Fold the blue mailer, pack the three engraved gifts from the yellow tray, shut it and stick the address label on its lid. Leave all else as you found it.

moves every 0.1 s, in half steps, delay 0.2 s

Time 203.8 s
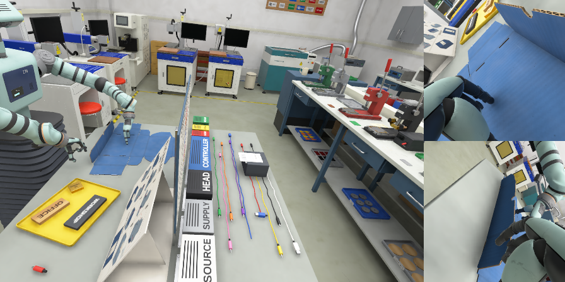C530 R364660457529596501513494599043t513501599i513578601m505537563e324567389 L395670521501600500478501598052t509505604i512418606m505462553e337618591

R542514501
R548500504
R549494509
R547490517
R543490525501502504500
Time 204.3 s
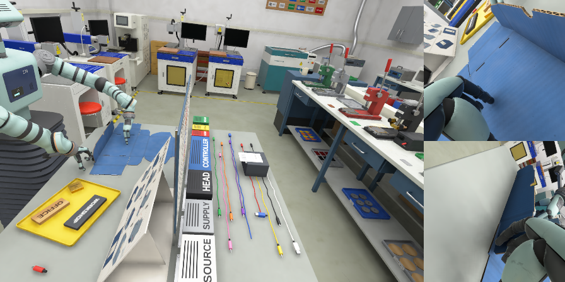C530 R373668456534594498507500600043t513501599i513578601m505537563e332571395 L395670521501600500478501598052t509505604i512418606m505462553e337618591

R540490531501502509500i499500500
R534490540500500514500
R527490545500500519500e538470590
R519490547501500523500i499501500e534480585
R510490548500500526500e526486576
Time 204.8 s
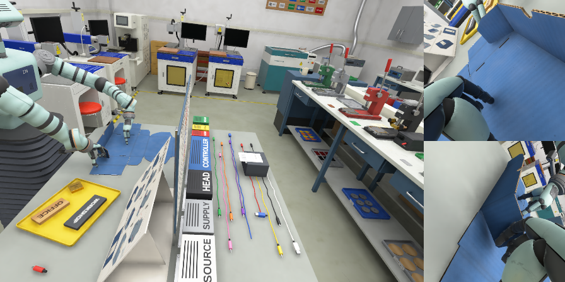C530 R384666463527596499507499600043t513501599i513577601m505537563e342565411 L395670521501600500478501598052t509505604i512418606m505462553e337618591

R499494549501500523500e517494566
R488496547500500519500e512500547
R478502543501500516500e509508528
R470506539502500513500e505510511
R463508531500500507500e501506497
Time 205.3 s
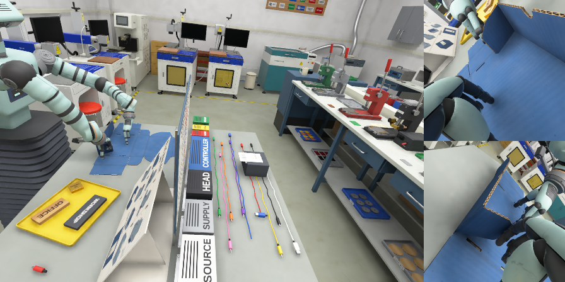C530 R385665477504600500507500600043t512501599i512577601m505537563e349562431 L395670521501600500478501598052t510505604i512418606m505462553e337618591

R462508523i501501500e500508488
R476504514e499504491
Re501504497
hold
hold
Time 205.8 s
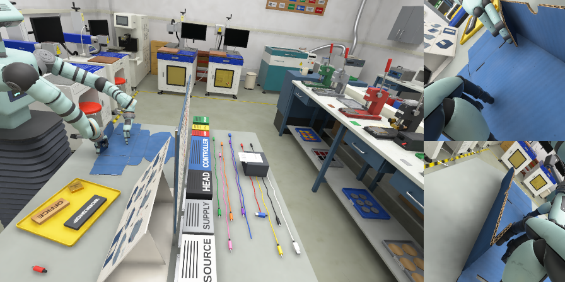C530 R377666483500600500507500600043t512501599i512578601m505537563e349563430 L395670521501600500478501598052t509505604i512418606m505462553e337618590

R527502482t500502498i500497497
R549506465t500505494i500491491
R549504451t500505494i500495494e500524478
R542500444500502500500t500504495i500496494e493524457
R538492437503510501500t500504496i500497497e488518448
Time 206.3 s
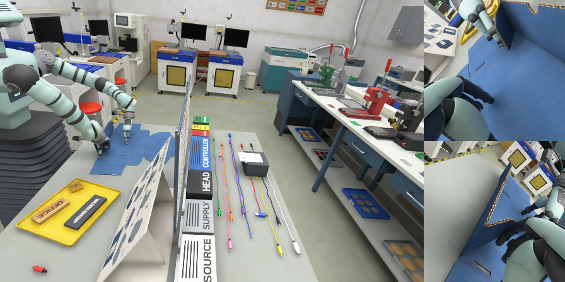C530 R382667479500600500507500600039t513503597i513574598m505537563e350565430 L395670521501600500478501598052t509505604i512418606m505462553e337618591

R543486441506514498500t500504497e486518449
R570482464511518498500t500505498i500497500m500500499e495534470
R596482490515522497500t500502499i500499500m500500499e508548502
R608490508518522495500m500500501
R608500515518518495500m500500501
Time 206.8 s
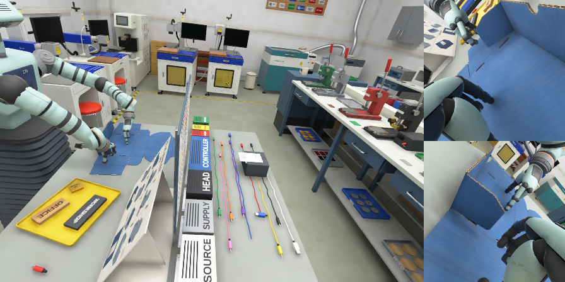C530 R395665465500600505517495598029t513510591i513568591m505537562e347572418 L395670521501600500478501598052t509505604i512418606m505462553e337618591

R592518516516516495500
R570536519511512495500
R536540519507508496500
R510536519
R500520522
